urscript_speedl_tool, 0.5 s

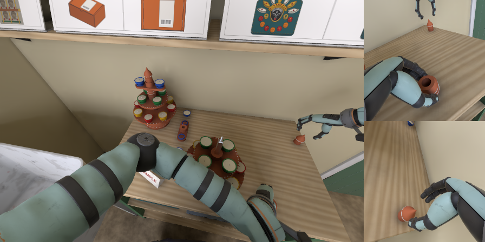R 496 452 342, 0 100 0, -60 0 80, 45, tips 12 10 105, 18 68 106, 3 68 105. L 267 506 102, 43 89 -14, -31 0 -95, 33, tips 13 -16 104, 18 -62 105, 3 -62 105. Base. Camera 1288, -1 74 67, 100 1 0

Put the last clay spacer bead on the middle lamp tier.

speedl(in_tool([0.000, 0.000, 0.000, 0.00, 0.00, 0.00]), a=5) # right
rq_move(111) # right
set_thumb([0.000, 0.000, 0.000]) # right
set_index([0.000, 0.000, 0.000]) # right
set_middle([0.000, 0.000, 0.000]) # right
speedl(in_tool([0.023, -0.004, -0.082, -0.01, 0.00, 0.01]), a=5) # left
rq_move(202) # left
set_thumb([0.002, -0.008, -0.001]) # left
set_index([0.001, 0.008, 0.000]) # left
set_middle([0.002, 0.007, 0.000]) # left
set_base([0.000, 0.000, 0.000])
